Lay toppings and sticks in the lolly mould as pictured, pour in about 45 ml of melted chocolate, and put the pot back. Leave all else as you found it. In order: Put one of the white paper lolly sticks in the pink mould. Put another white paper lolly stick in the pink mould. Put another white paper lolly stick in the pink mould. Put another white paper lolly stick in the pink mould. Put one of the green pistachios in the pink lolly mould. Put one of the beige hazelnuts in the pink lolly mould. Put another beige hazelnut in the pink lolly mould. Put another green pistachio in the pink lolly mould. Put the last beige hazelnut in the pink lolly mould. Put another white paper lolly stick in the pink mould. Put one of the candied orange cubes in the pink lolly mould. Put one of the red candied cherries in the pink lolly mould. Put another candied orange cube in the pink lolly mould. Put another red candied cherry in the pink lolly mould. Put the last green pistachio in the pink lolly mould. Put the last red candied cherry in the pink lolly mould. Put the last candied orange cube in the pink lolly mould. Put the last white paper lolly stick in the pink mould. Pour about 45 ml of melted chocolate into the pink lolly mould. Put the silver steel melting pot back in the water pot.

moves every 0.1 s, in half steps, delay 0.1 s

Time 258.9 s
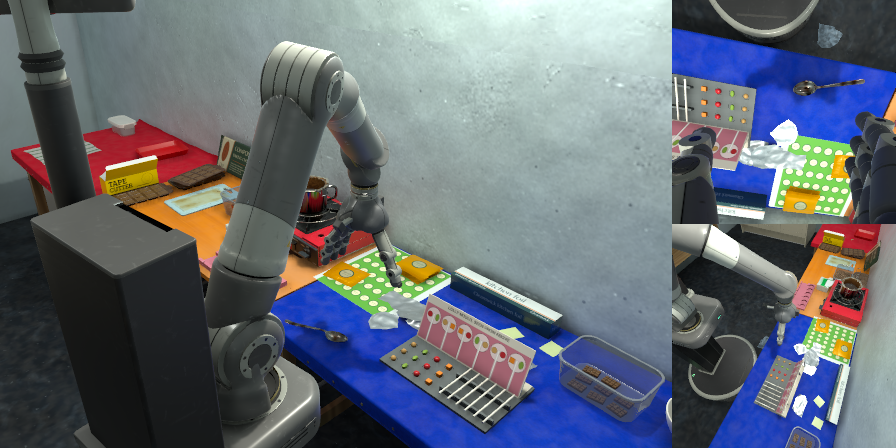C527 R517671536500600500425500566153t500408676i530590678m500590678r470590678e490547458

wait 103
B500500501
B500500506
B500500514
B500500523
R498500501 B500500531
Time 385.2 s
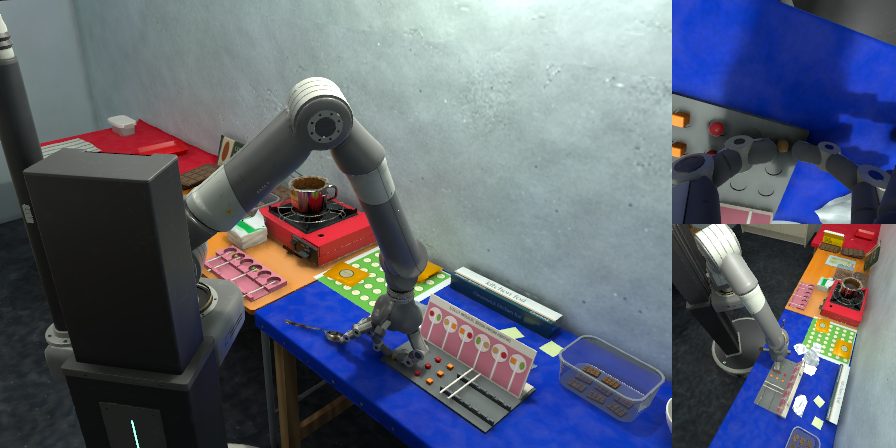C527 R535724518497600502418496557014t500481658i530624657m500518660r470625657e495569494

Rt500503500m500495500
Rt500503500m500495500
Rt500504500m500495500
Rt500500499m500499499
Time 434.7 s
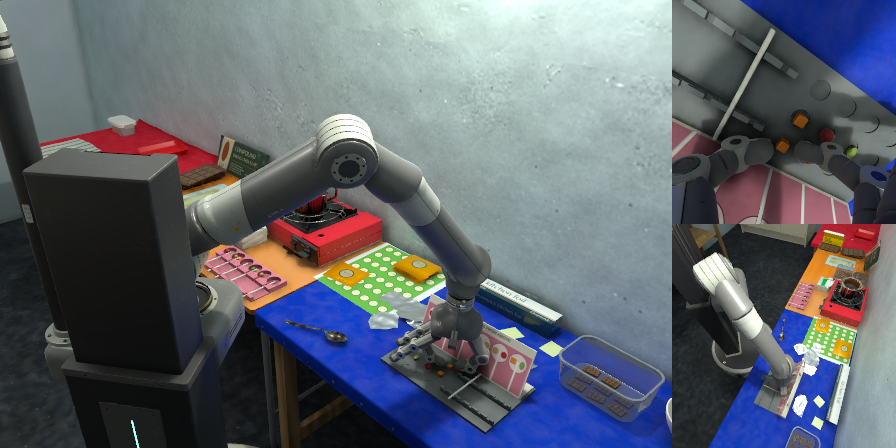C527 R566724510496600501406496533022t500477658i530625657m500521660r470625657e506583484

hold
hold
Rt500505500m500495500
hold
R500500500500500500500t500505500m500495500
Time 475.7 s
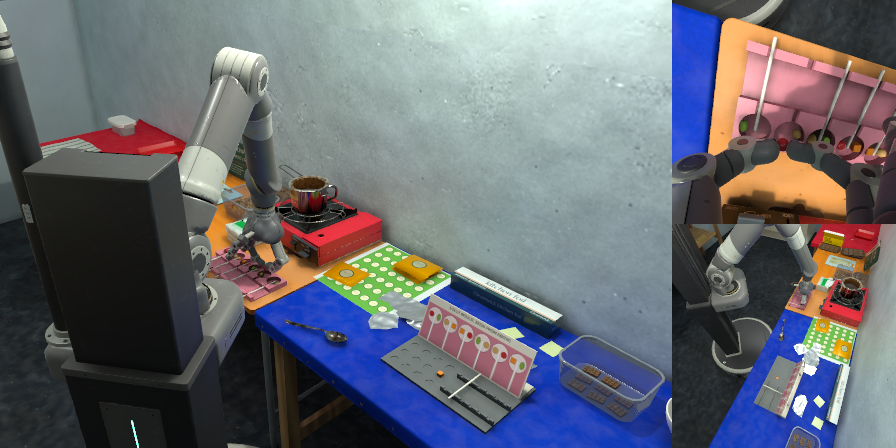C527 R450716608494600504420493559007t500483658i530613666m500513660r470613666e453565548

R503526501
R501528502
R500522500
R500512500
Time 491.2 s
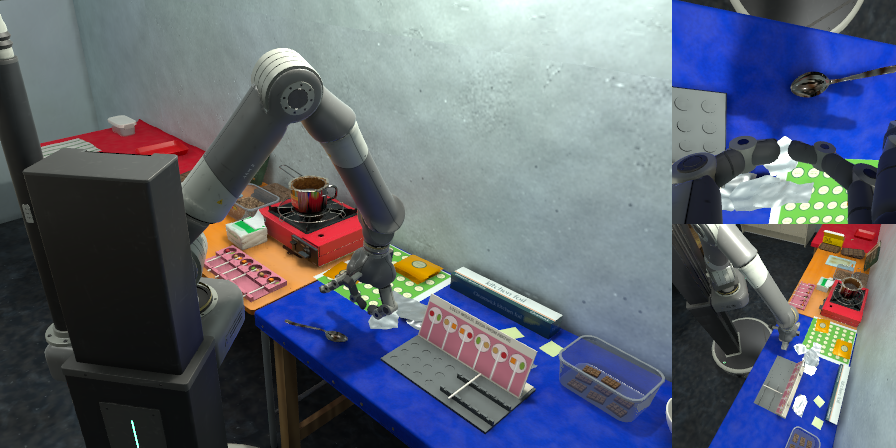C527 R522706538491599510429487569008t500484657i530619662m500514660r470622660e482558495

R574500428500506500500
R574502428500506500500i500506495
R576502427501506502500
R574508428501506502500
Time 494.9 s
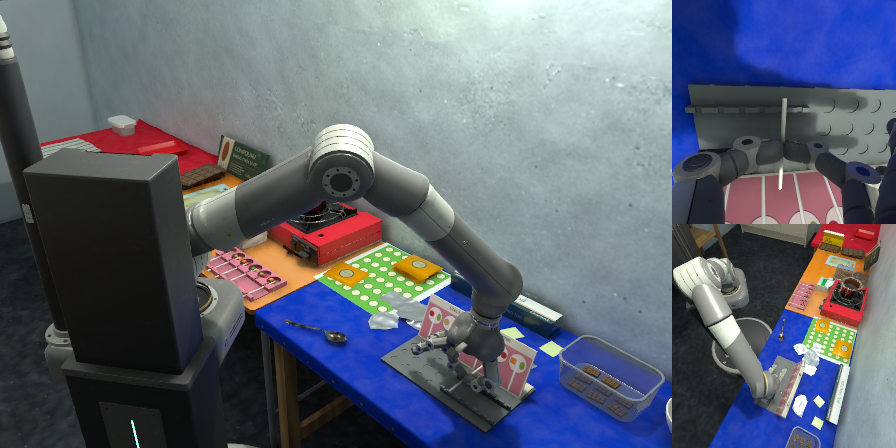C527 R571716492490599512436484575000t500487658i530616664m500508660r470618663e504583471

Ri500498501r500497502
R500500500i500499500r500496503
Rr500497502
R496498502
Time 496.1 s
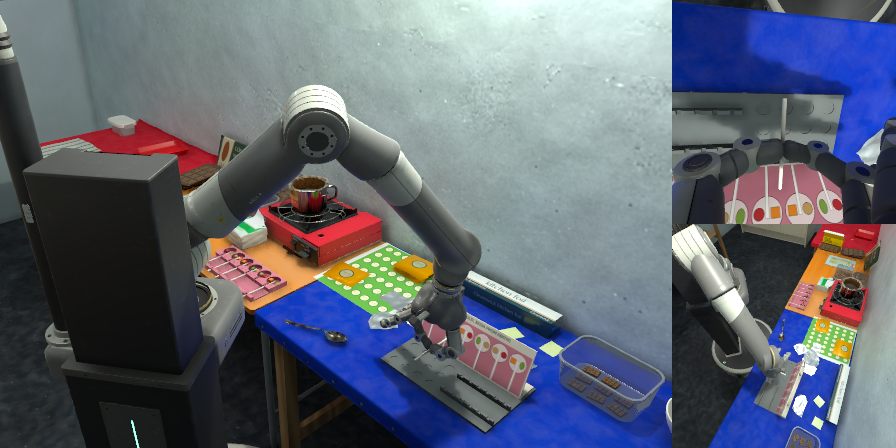C527 R551707507490599512436485575000t500487658i530616665m500508660r470613666e493567478

R418494570
R419496567
R417498568500500500500
R418500570
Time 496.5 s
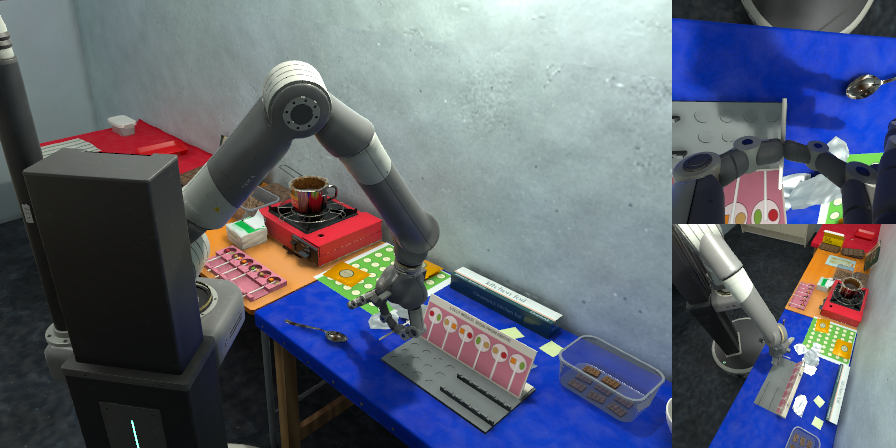C527 R533706523490599511435485575000t500487658i530618663m500508660r470613666e485560487

R417500568
R419500567
R419498567500498500500
R418500570
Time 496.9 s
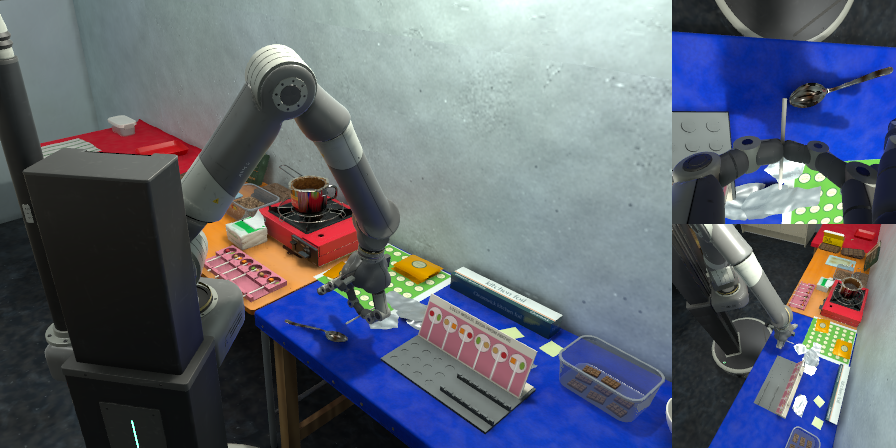C527 R515706538491599511435486575000t500487658i530618663m500508660r470613666e478555495

R418500570
R417500568
R417498568
R417500568
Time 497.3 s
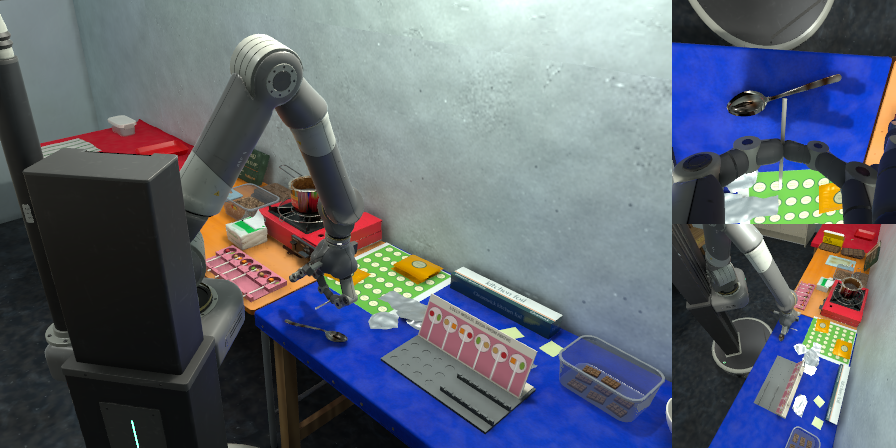C527 R496705553491599510435487575000t500488658i530618663m500508660r470613666e472552505

R419500567
R417500568
R417500568500498500500
R419502567
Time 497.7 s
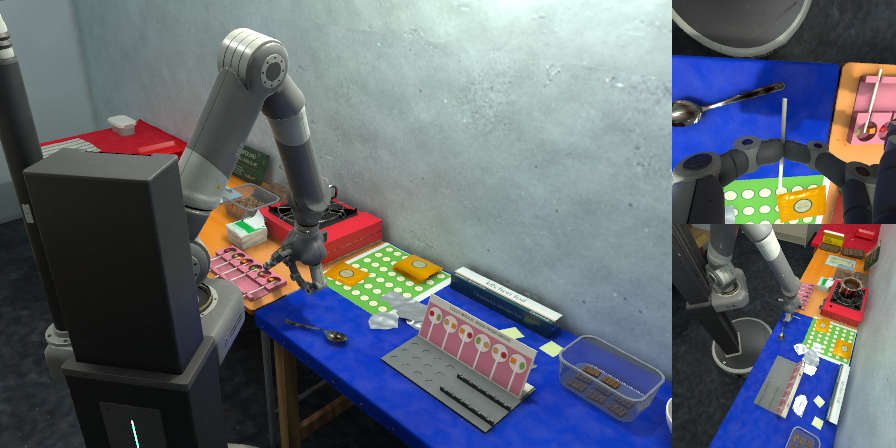C527 R478705568491599510435487575000t500488658i530618663m500508660r470613666e464551516

R419506567500500500500
R420510569500500500500
R420518569
R420526564
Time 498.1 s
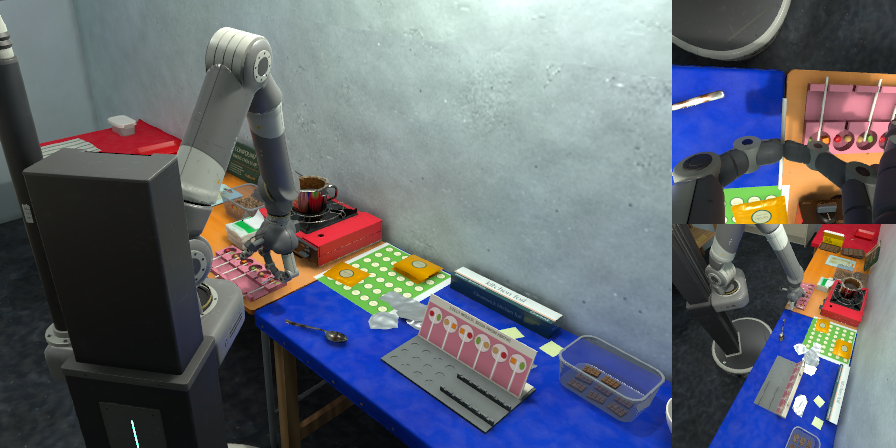C527 R460707584492599509435488575000t500488658i530618663m500508660r470613666e457553528

R425532562
R432534556
R449528542
R468518526
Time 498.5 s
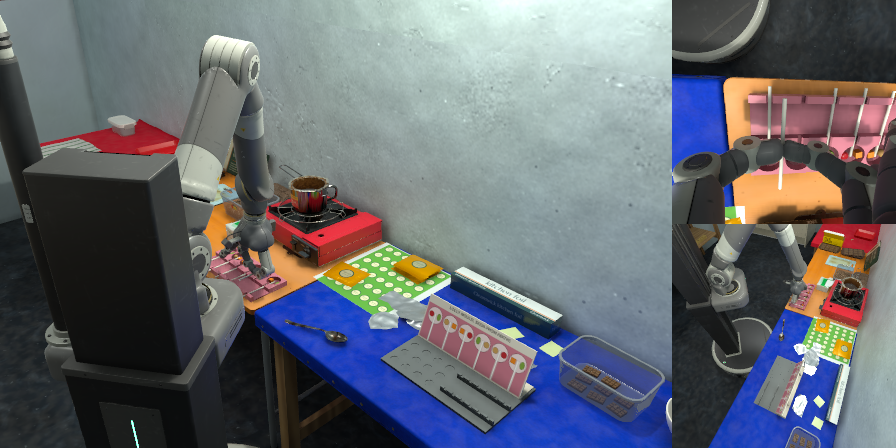C527 R443714597492599509435488575000t500488658i530618663m500508660r470613666e449559542

R485508511
hold
hold
R500498500
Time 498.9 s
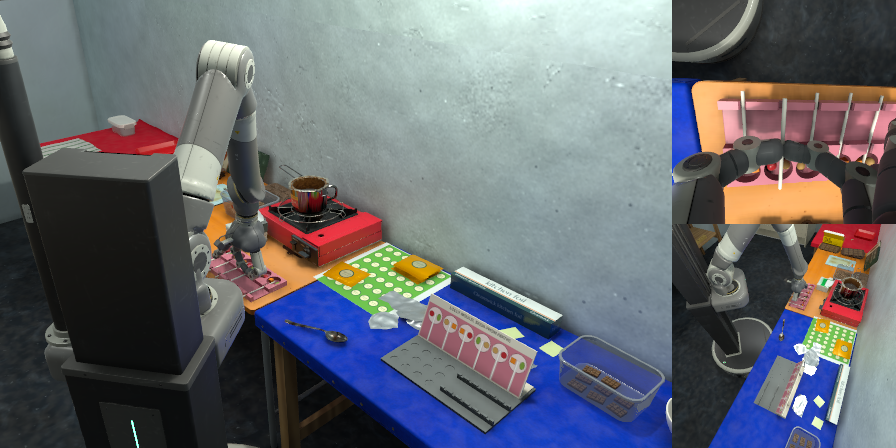C527 R438716601492599509434487574000t500488658i530618663m500508660r470613666e447561546

hold
hold
R500512500
R500524500500498500500
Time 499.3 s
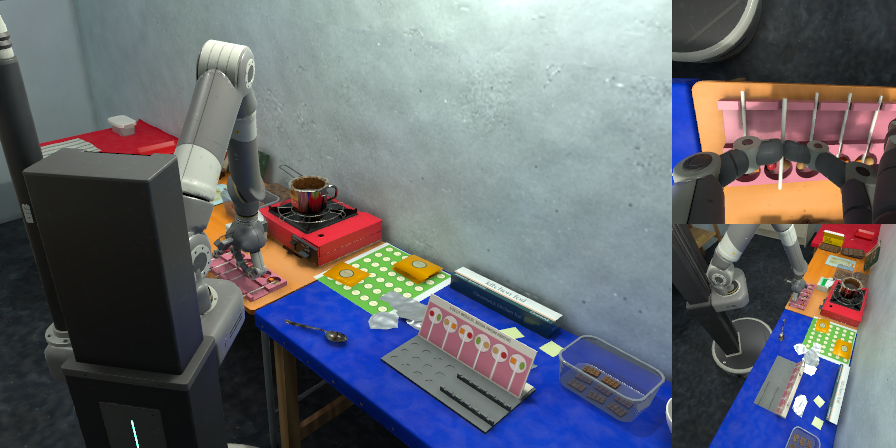C527 R438716601492599510434487574000t500488658i530618663m500508660r470613666e447561546

R501526502
R501522502
R500520500
R500516500
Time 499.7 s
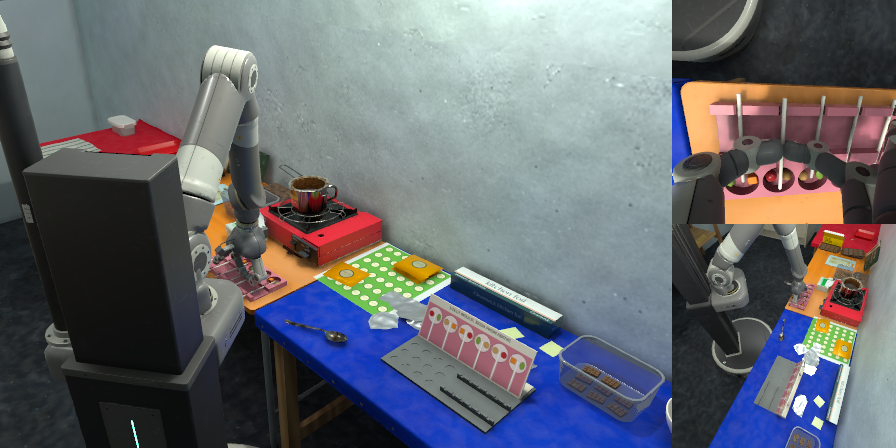C527 R438722601491599509434487574000t500488658i530618663m500508660r470613666e448565550

R500508500
hold
Rt500501500m500499500
Rt500499500m500501500
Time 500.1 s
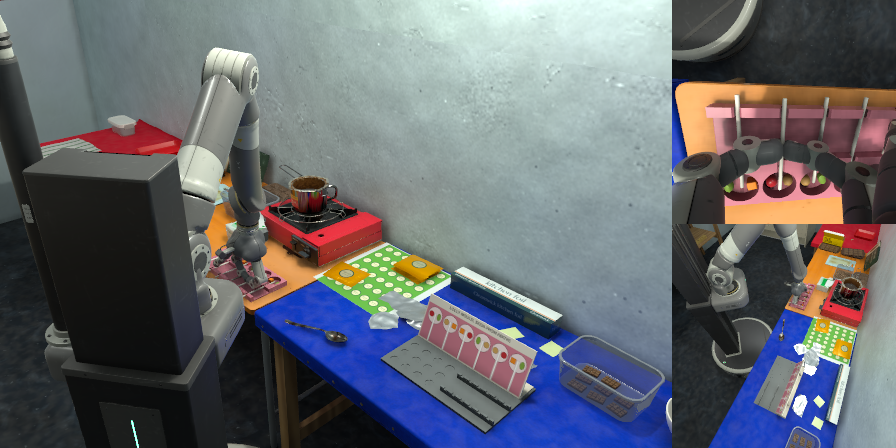C527 R438723601491599510434487574000t500488658i530618663m500508660r470613666e448566551

Rt500498500m500503500
Rt500493500i500502498m500509500r500504497
Rt500494500i500505496r500508494
Ri500505495r500509493
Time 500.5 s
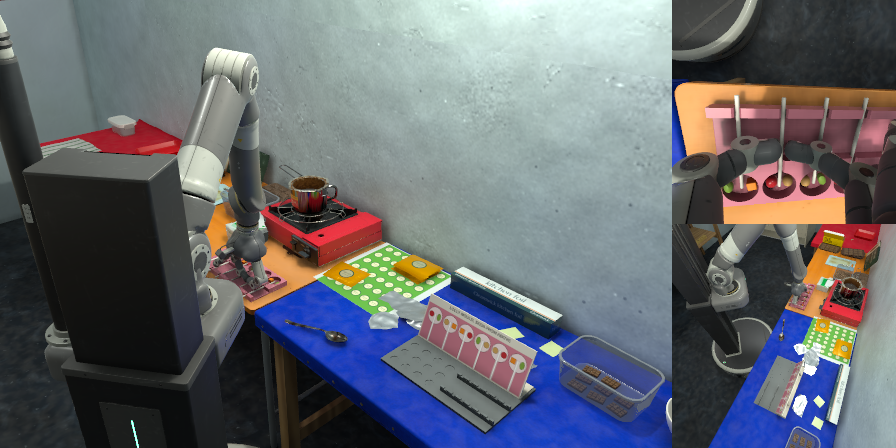C527 R438724601491599510434487574006t500484658i530618663m500513660r470615665e448566552

Ri500505496r500507494
Ri500505496r500505496
hold
Ri500504496
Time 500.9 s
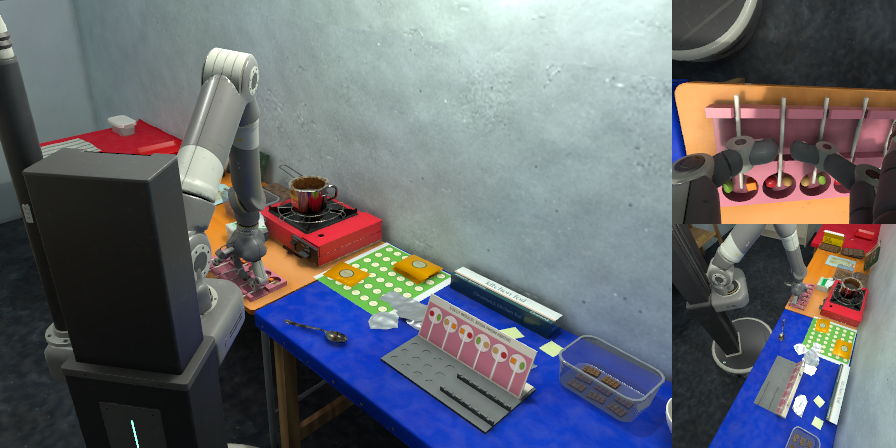C527 R438724601491599510434487574012t500481658i530622660m500517660r470624657e448566552

hold
hold
hold
R500498500
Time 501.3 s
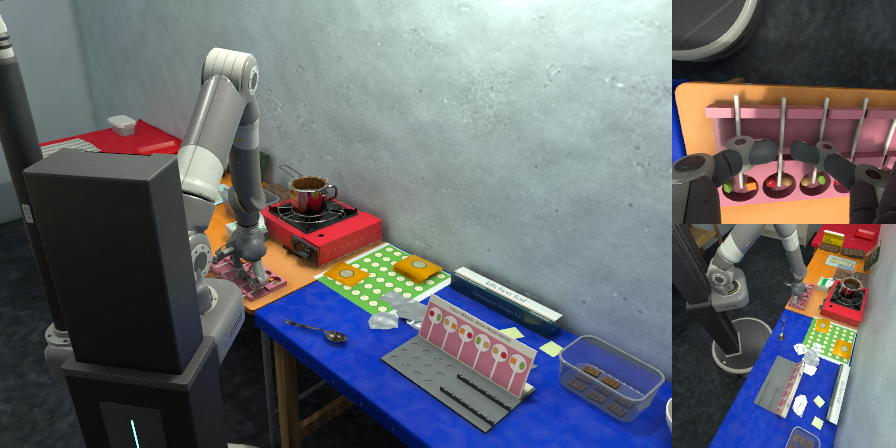C527 R438723601492599510434487574013t500481658i530624657m500517660r470625657e448566552

R500484500
R500464500
R500442500
R500432500
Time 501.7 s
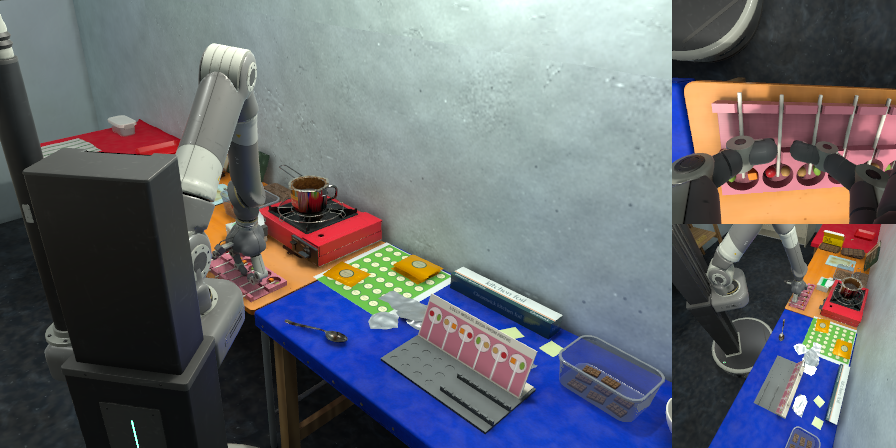C527 R438718601492599510434487574013t500481658i530625657m500517660r470625657e448563549

R500440500
R502458499
R500480500
hold
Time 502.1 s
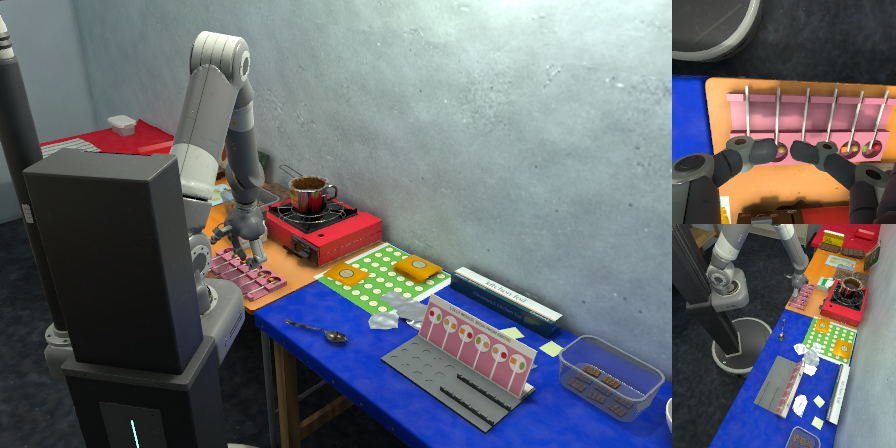C527 R438706601492599510434487574013t500481658i530625657m500517660r470625657e446556539

R500500500
hold
Rm500501500
Rt500492508i500495504m500508507r500495504
Rt500472519i500485512m500531519r500485512
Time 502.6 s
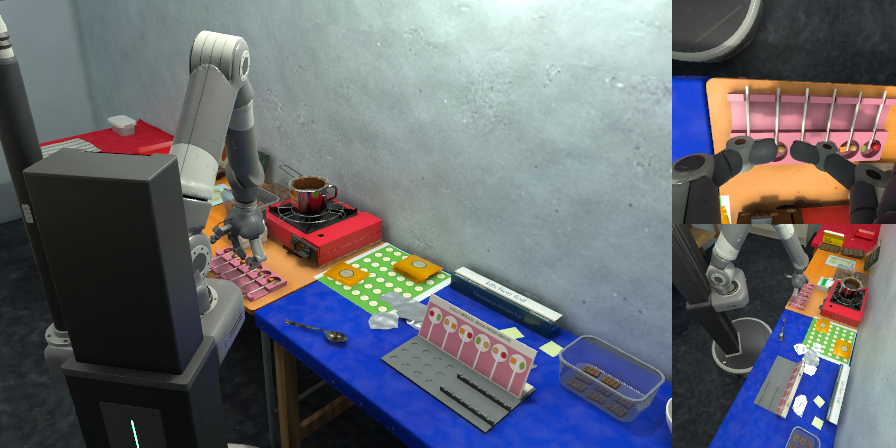C527 R438706601491599510434487574013t500481658i530625657m500517660r470625657e446556539

Rt500444521i500475517m500550520r500477516
Rt500438511i500473516m500558510r500475515
Rt500452500i500479511r500481510
Rr500487505
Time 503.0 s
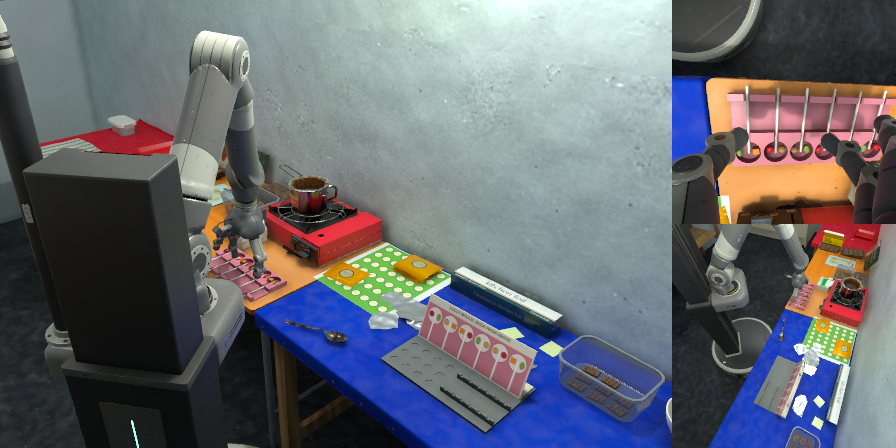C527 R438706601491599510434487574108t500434681i530602673m500565682r470603673e446556539

Rt500488496m500512497
Rr500497501
R501498502t500502499i500495500m500498499r500495501
R501484511502506499500t500511499i500487500m500489499r500487500
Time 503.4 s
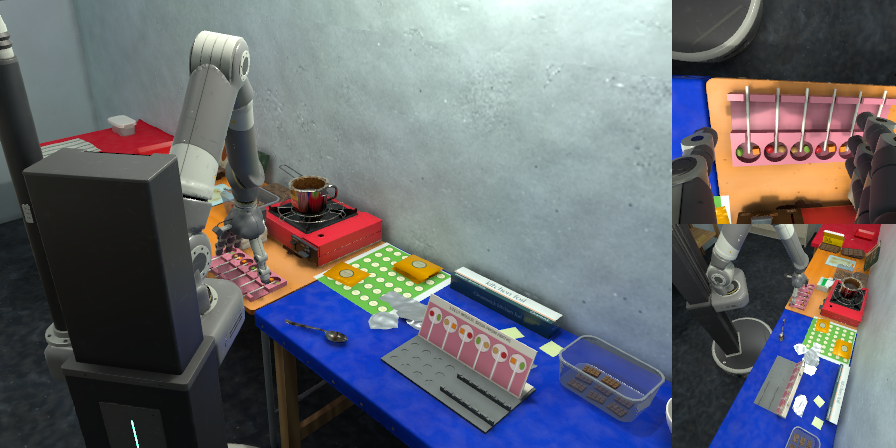C527 R438706601491599510434487574153t500409676i530591678m500589678r470590678e446556539

R500468524505512497500t500512500m500488500
R501446539512520497500t500510500i500489500m500489500r500489500
R503428554514526496500t500507500i500489500m500488500r500489500
R504418560515530495500t500507500i500489500m500488500r500488500
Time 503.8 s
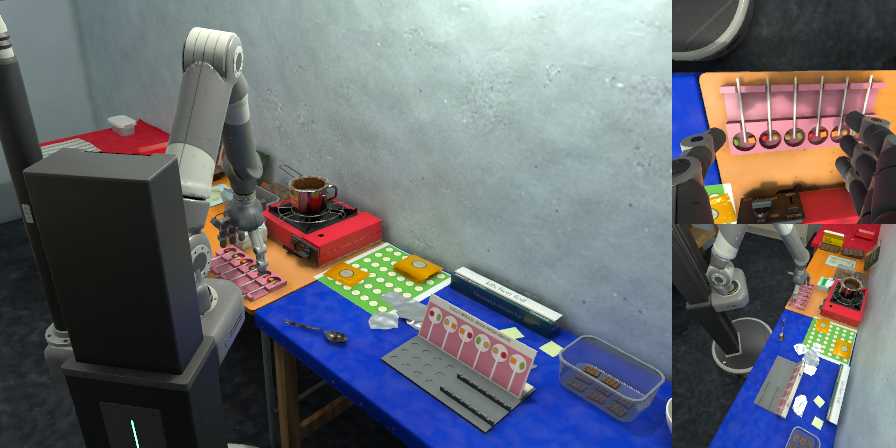C527 R439699606494599515441485579133t500420676i530577678m500576678r470577678e442553536

R501418564515532495500t500506500i500489500m500489500r500489500
R502420570517532494500t500507500i500489500m500488500r500489500
R504426573517530494500t500507499i500489500m500488500r500488500
R504436575518532496500t500509499i500488500m500488500r500488500
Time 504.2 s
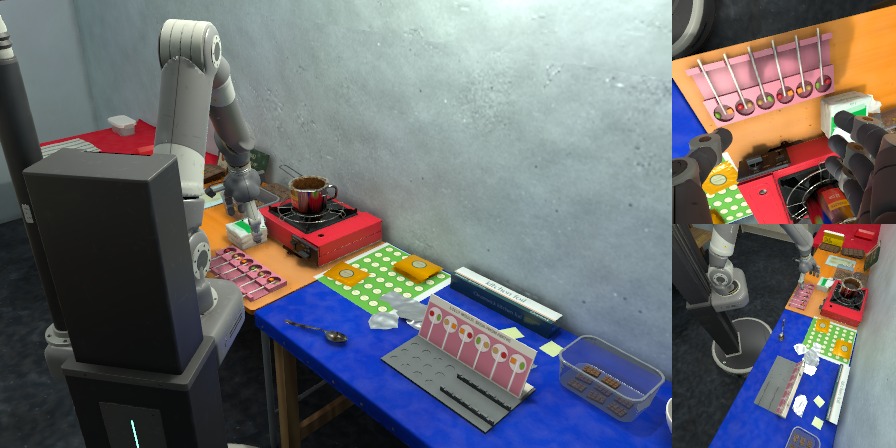C527 R439681621503596527460476589111t500428677i530564678m500562678r470563678e433548529

R503446576518532496500t500509500i500488500m500488500r500488500
R501460568517532494500t500510500i500488500m500488500r500488500
R500472557517532494500t500510500i500488500m500488500r500488500
R501480555519532493500t500511500i500488500m500488500r500488500
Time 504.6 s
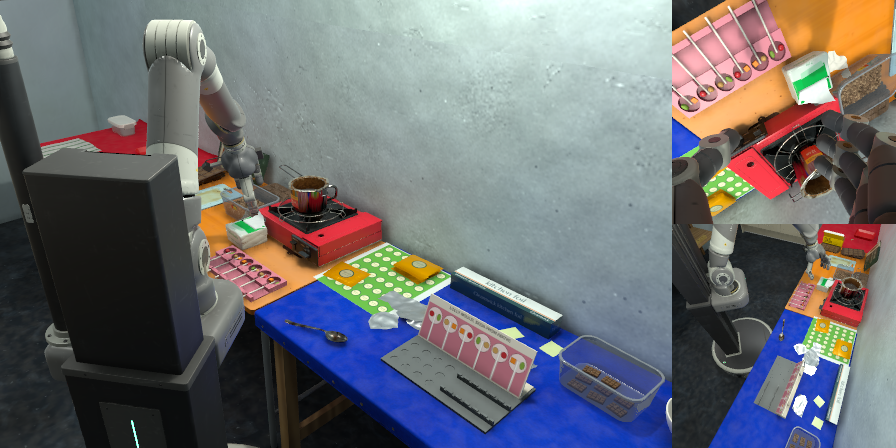C527 R440669637514592537482466592087t500437676i530549678m500547678r470548678e426548531

R502484556519532493500t500511500i500488500m500488500r500488500
R501488559517532494500t500511500i500488500m500488500r500488500
R502490561516532492500t500512500i500488500m500495500r500489500
R503492563518532491500t500512500i500494500m500495500r500495500e434536542
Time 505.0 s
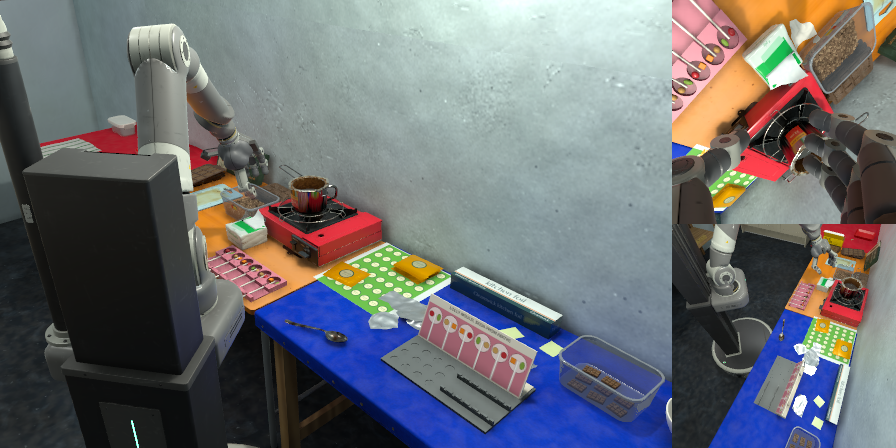C527 R441664650527586543504454589060t500449676i530535678m500533678r470534678e417552537

R502492565519530493500t500512500i500495500m500496500r500496500e435542544
R501494568519530493500t500512500
R505496566517532494500i500499500m500499500r500499500
R503496567517532494500t500502499i500498499m500498499r500498499
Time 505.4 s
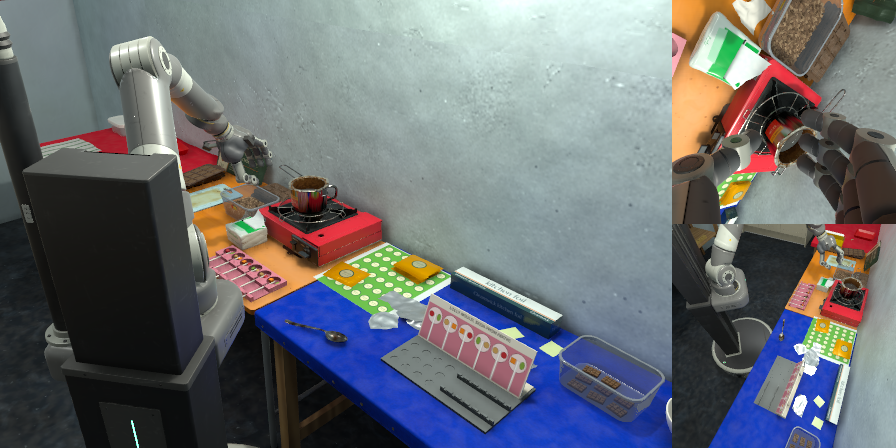C527 R442662665541579546523442579042t500463676i530527678m500527678r470527678e404561547

R503494567516532492500t500504500i500499500m500499500r500499500
R501494564516532492500t500502500i500499500m500499500r500499500
R501496559517528494500t500503499i500499500m500499500r500499500
R502496546514520496500t500503500i500501500m500501500r500501500
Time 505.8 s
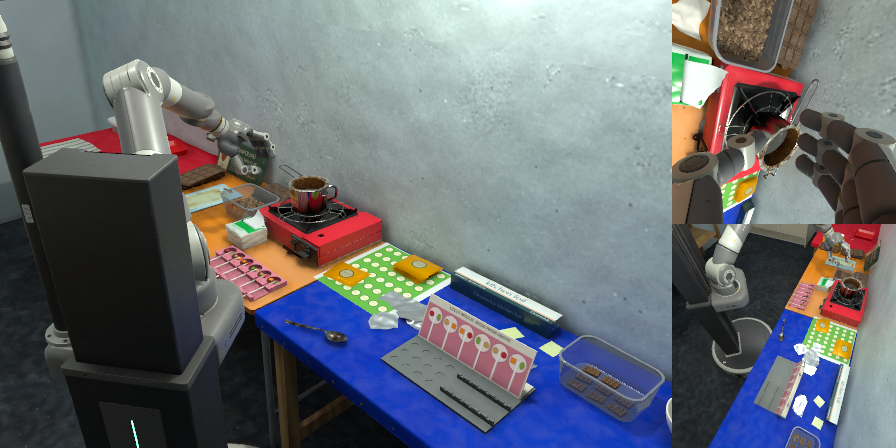C527 R443660680556571542538433563035t500468676i530526678m500526678r470526678e394576558

R503496530509514496500i500499500m500499500r500499500
R502498514t500502500
Ri500501500m500501500r500501500
Rt500501500i500501500m500501500r500501500
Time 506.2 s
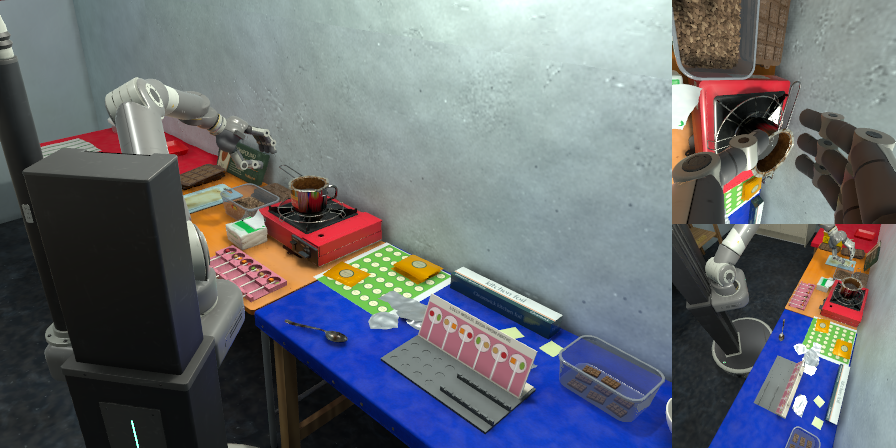C527 R443660687562567540543428554032t500470676i530526678m500526678r470526678e392585564

hold
R500502500
R503506501504500494500
R506514504508500489500
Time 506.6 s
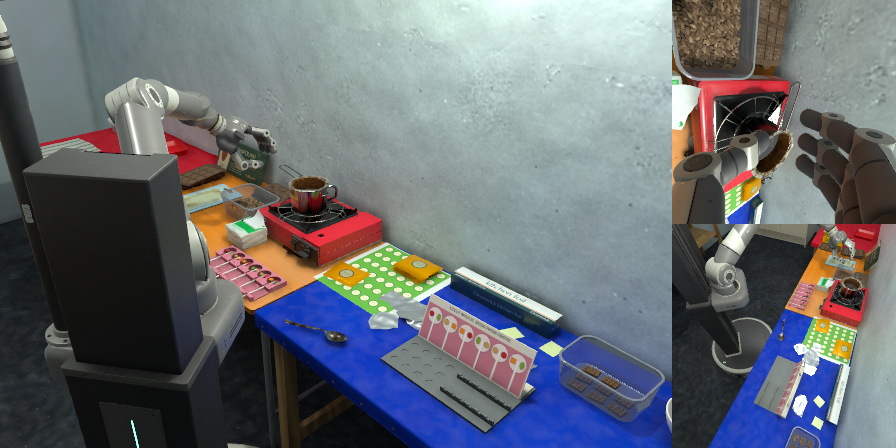C527 R443660687563566541543427553032t500471676i530526678m500526678r470526678e392585564

R510524506514500482500
R515530508517500474500
R516534510519500471500
R516534510521500470500
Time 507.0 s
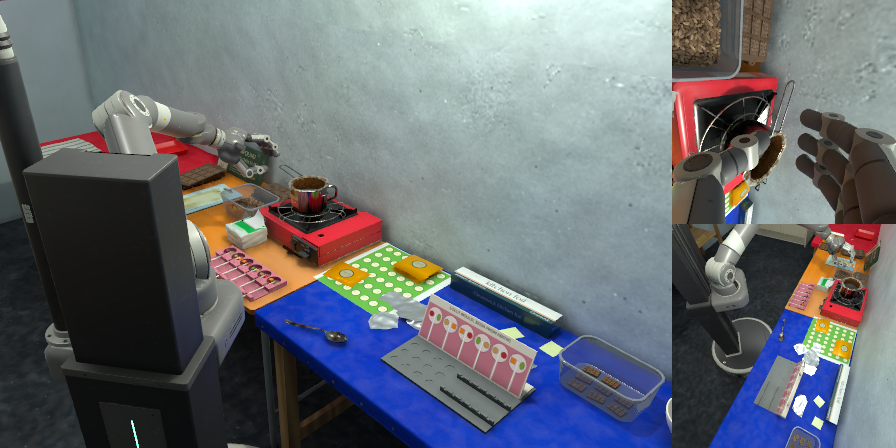C527 R446665689572552547531416545032t500471676i530527678m500527678r470526678e383592565

R518536509521500470500
R519536511520498468500
R519534511520498468500
R517532512521500470500
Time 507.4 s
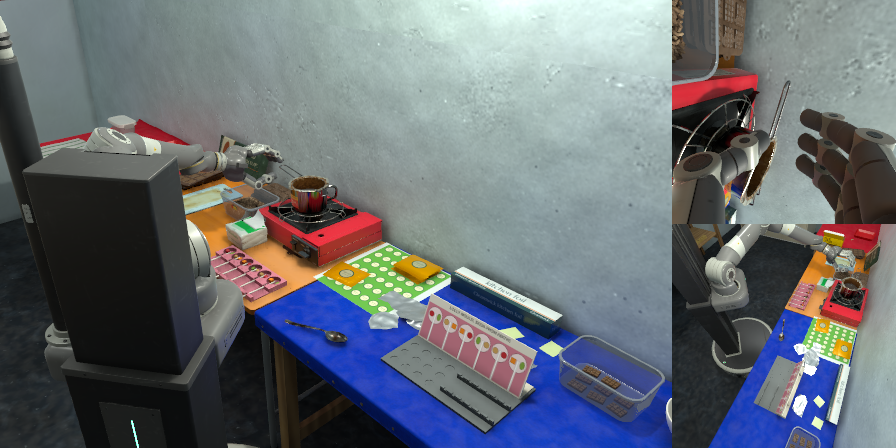C527 R450672691580527553511406531032t500471676i530527678m500527678r470526678e371613566

R516528510521500470500
R516524510519498474500
R522520514511498481500
R531516519506500490500
